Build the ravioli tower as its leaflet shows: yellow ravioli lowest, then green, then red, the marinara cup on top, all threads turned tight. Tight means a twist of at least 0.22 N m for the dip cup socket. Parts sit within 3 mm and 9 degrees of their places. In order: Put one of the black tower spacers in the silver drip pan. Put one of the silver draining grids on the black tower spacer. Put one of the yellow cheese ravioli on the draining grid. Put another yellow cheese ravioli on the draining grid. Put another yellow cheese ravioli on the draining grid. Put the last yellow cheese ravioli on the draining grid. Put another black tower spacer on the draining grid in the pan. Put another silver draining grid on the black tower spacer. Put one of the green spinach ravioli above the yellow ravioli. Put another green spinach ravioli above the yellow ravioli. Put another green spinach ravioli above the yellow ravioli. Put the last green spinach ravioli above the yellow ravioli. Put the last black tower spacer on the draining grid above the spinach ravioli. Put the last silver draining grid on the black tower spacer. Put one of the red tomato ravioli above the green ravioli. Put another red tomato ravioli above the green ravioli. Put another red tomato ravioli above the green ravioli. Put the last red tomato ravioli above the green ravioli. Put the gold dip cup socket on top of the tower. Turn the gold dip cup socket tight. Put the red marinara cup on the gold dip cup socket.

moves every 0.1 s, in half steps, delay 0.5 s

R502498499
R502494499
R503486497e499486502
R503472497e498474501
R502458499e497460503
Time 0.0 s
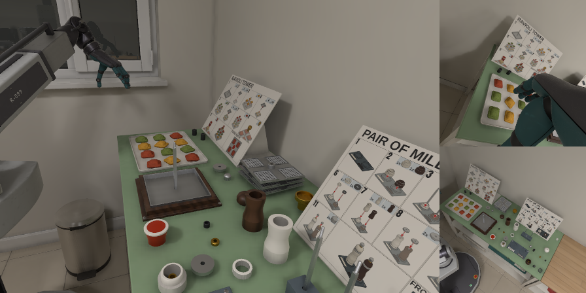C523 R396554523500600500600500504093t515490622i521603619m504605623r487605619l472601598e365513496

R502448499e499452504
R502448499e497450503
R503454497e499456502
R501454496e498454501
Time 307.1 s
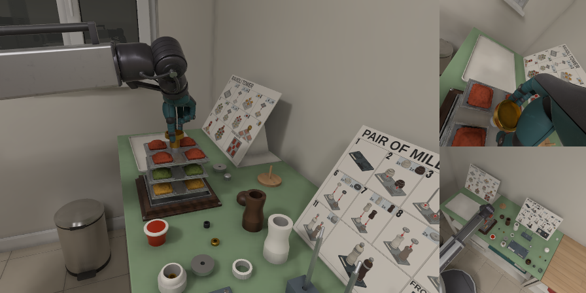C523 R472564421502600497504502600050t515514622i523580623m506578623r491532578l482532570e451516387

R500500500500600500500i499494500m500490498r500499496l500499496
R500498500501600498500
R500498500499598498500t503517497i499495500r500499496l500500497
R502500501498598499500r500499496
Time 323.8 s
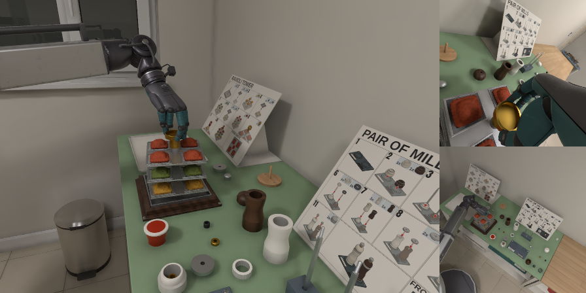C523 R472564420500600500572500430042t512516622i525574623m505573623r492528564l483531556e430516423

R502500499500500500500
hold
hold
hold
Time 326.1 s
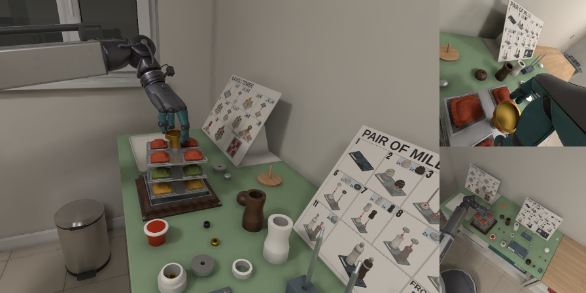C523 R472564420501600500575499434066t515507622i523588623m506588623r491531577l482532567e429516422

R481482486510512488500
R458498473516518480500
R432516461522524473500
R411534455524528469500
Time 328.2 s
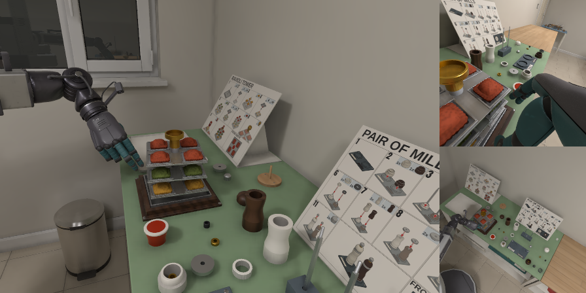C523 R447578408538590521549500413066t515507622i523588623m506588623r491532579l482532570e393533404

R507500496i502501500
hold
R507502496
Ri503502499
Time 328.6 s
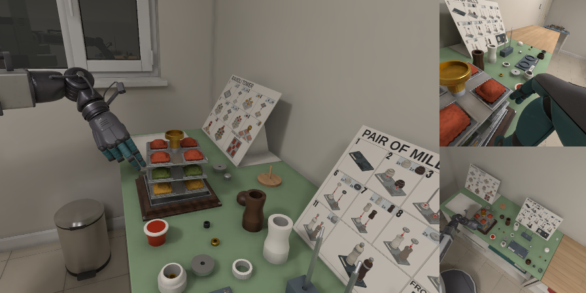C523 R448578408537590522550500413066t515507622i523588623m506588623r491532579l482532570e394533404

Ri503502499
R507500498
R507500496i504502499
R507500496
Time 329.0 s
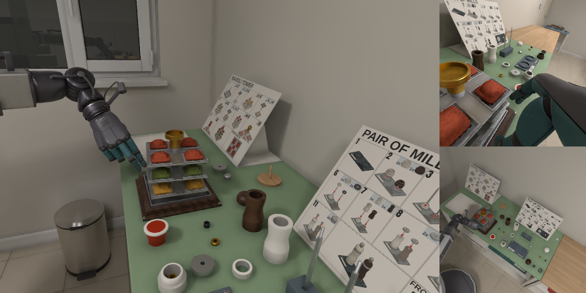C523 R449578408537590522550500413066t515507622i522587623m506588623r491532579l482532570e394533404

R507500496i504503500
Ri504504500
R509500498
Ri504505500
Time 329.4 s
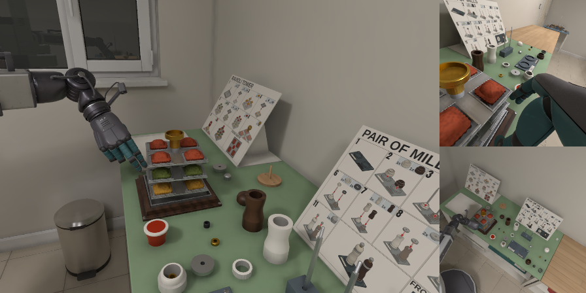C523 R449578407537590521550500413065t515507622i523587623m506588623r491532579l482532570e395533403

hold
hold
Ri504505499
hold
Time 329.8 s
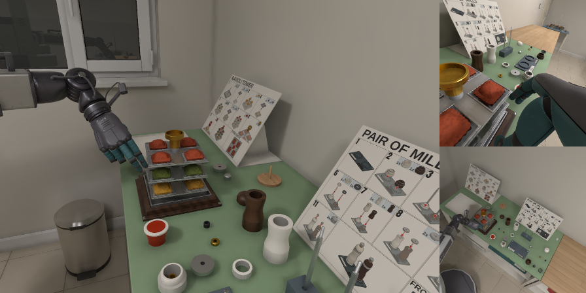C523 R450578407537590521549500413065t515507622i523586623m506588623r491532579l482532570e395533403

hold
R507500498i505505499
R507500496
R507498496
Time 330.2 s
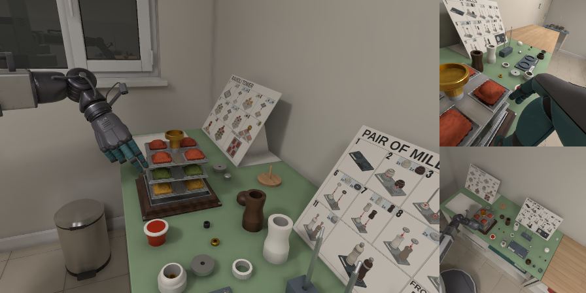C523 R450578407537590521549500413065t515507622i523587623m506588623r491532579l482532570e396533403

R509498498i504506499
R509500498
R509500498
hold
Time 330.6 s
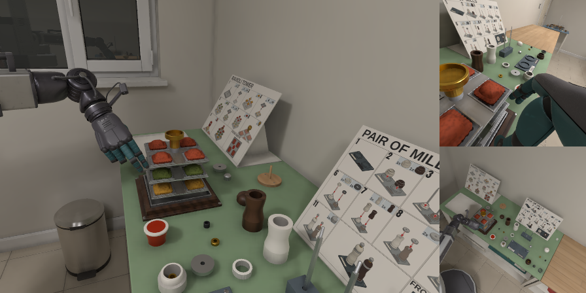C523 R450578406537590521549500413066t515507622i524587623m506588623r491532579l482532570e396533403

R509500496
hold
R509498498
R509498498i504506498
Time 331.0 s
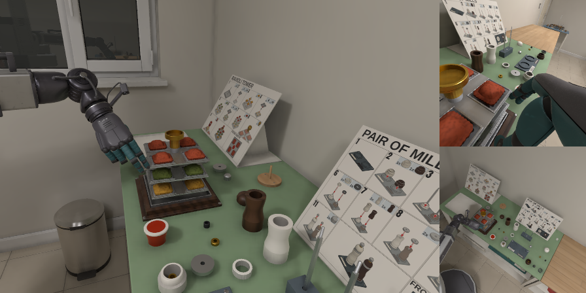C523 R451578406537590521549500413066t515507622i524587623m506588623r491532579l482532570e396533403

R502500499500500500500
R502500501500498500500i504507498
hold
hold
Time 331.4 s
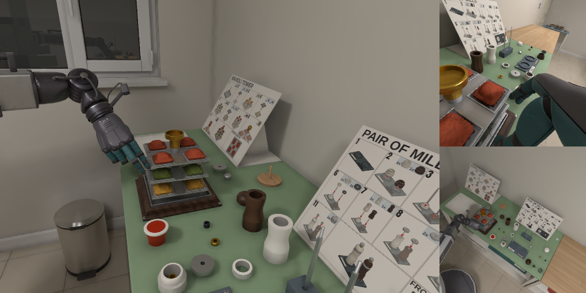C523 R451578406537590521549500413066t515507622i524587623m506588623r491532579l482532570e397533402

hold
hold
Ri503505500
R502498499499498498500
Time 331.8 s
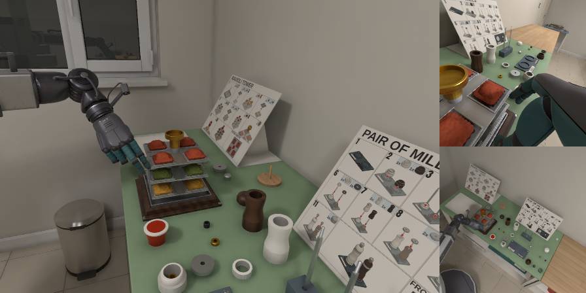C523 R451578406537590521549501413066t515507622i524589623m506588623r491532579l482532570e397533402

R501498498
R497498497i503504499
R495498496
R493500496
R493500496500498500500i501501500
R495500496i499499501
